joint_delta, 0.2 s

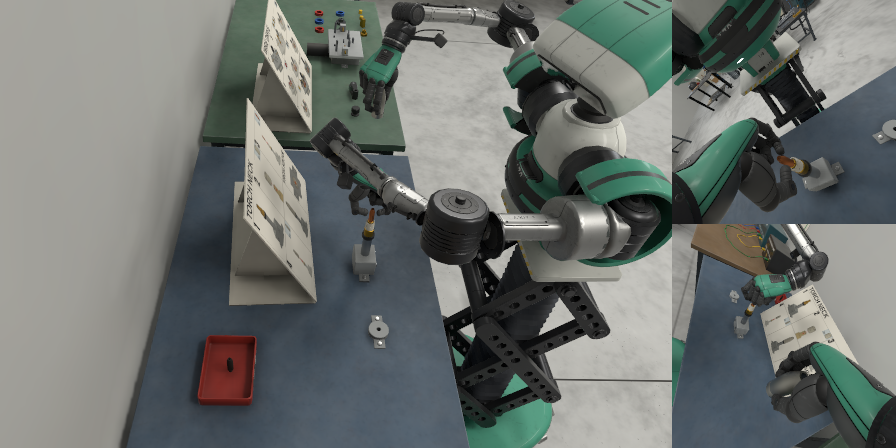R joints 77 96 -60 123 116 -66 -29, 375 -295 264, 1 1 -100, 58 81 1, 21, tips 15 29 124, 24 65 125, 5 64 125, -10 43 56, -22 42 51. L joints 96 12 -98 73 128 -99 -113, 401 -8 163, 0 1 -100, 100 9 0, 8, tips 17 -31 106, 18 -64 108, 6 -44 68, -10 -41 60, -21 -41 55. Torso joints 311. Base. Camera 570 862 973, -8 -72 -69, -100 3 8

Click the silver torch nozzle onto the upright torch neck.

R502501502500501498501485t503517495i498491497m501493497r500499500l500500500 L509609498608529679738501t500500500i500500500m500500505r500502504l500501504 T499 B500500500
